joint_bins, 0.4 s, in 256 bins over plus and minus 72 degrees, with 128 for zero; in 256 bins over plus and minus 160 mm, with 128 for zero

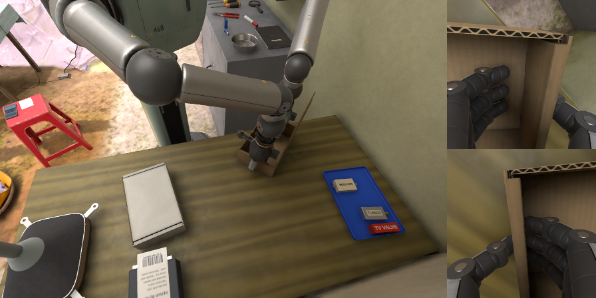R joints 90 4 -113 71 -69 9 55, 553 -7 32, -4 0 -100, -24 97 1, 6, tips 0 -12 142, 23 11 144, 0 12 145, -23 12 145. L joints 95 29 -121 99 -68 -1 83, 496 195 23, -3 11 -99, -25 96 11, 28, tips 0 24 145, 23 -22 147, 0 -22 146, -23 -22 146. Torso joints 739. Base. Camera 732 -359 674, -40 40 -82, 69 73 2

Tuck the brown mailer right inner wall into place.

130 111 115 117 123 132 134 0 128 129 128 128 129 129 128 128 128 128 128 128 128 128 128 128 128 128 128 70 128 128 128 128 128 128 128 128 128 128 128 128 128 128 128 128
